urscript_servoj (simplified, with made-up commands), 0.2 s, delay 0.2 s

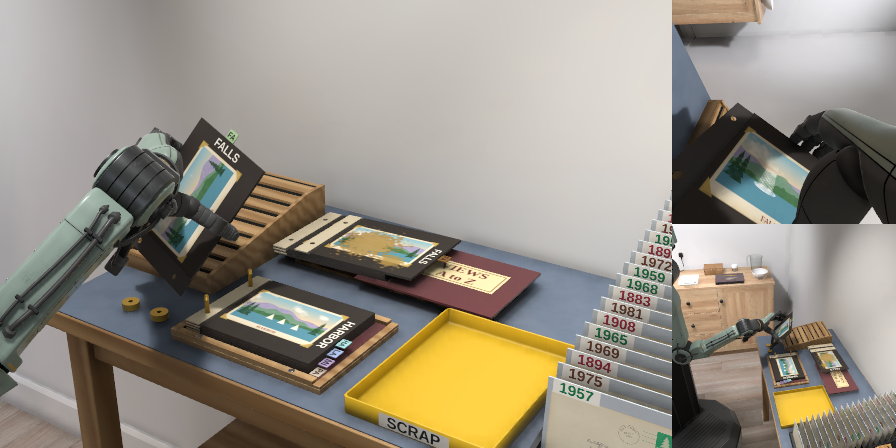R joints -36 -5 126 46 -63 -95, 402 414 160, 61 55 -57, -50 83 27, 115, tips 20 -26 140, 27 138 140, 5 139 141, -16 138 138. Torso joints 625. Base. Camera 394 -822 666, 14 90 -41, 99 -17 -2
servoj([-0.6365, -0.0801, 2.1908, 0.8035, -1.0988, -1.6518])
rq_move(0)
set_thumb([0.020, -0.026, 0.140])
set_index([0.027, 0.138, 0.140])
set_middle([0.005, 0.139, 0.141])
set_ring([-0.016, 0.138, 0.138])
set_torso([0.625])
set_base([0.000, 0.000, 0.0000])

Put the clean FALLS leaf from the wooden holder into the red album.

servoj([-0.6504, -0.0762, 2.2264, 0.5968, -1.1110, -1.2836])
set_thumb([0.018, -0.023, 0.141])
set_index([0.027, 0.132, 0.143])
set_middle([0.005, 0.137, 0.142])
set_ring([-0.016, 0.132, 0.140])
set_base([0.000, 0.000, 0.0004])
